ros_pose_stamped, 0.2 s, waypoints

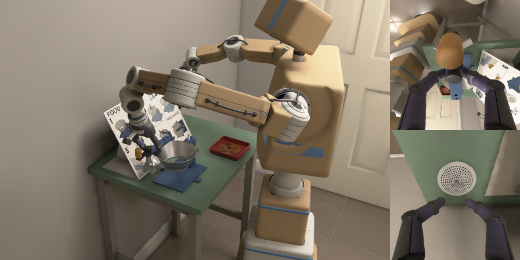R 574 -472 78, 31 -12 -94, 35 94 0, 35, tips 0 -26 146, 0 25 147. L 464 185 236, -9 -33 -94, 96 -27 0, 21, tips 0 19 145, 0 -19 146. Base. Camera 19 1304 964, 22 -85 -48, -97 -25 1
right_pose: {position: {x: 0.5738, y: -0.4720, z: 0.0780}, orientation: {x: 0.174, y: 0.970, z: -0.030, w: 0.167}}
right_gripper: {position: 0.0347}
right_thumb: {thumb_x: 0.0000, thumb_y: -0.0260, thumb_z: 0.1462}
right_index: {index_x: 0.0000, index_y: 0.0253, index_z: 0.1465}
left_pose: {position: {x: 0.4639, y: 0.1846, z: 0.2357}, orientation: {x: 0.785, y: 0.595, z: -0.136, w: 0.105}}
left_gripper: {position: 0.0214}
left_thumb: {thumb_x: 0.0000, thumb_y: 0.0187, thumb_z: 0.1452}
left_index: {index_x: 0.0000, index_y: -0.0193, index_z: 0.1460}
base: {forward: 0.0000, left: 0.0000, turn_left: 0.000}

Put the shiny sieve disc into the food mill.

right_pose: {position: {x: 0.5770, y: -0.4724, z: 0.0588}, orientation: {x: 0.171, y: 0.970, z: -0.034, w: 0.170}}
right_index: {index_x: 0.0000, index_y: 0.0250, index_z: 0.1465}
left_pose: {position: {x: 0.4640, y: 0.1847, z: 0.2364}, orientation: {x: 0.785, y: 0.595, z: -0.136, w: 0.105}}
left_gripper: {position: 0.0066}
left_thumb: {thumb_x: 0.0000, thumb_y: -0.0037, thumb_z: 0.1354}
left_index: {index_x: 0.0000, index_y: 0.0146, index_z: 0.1281}
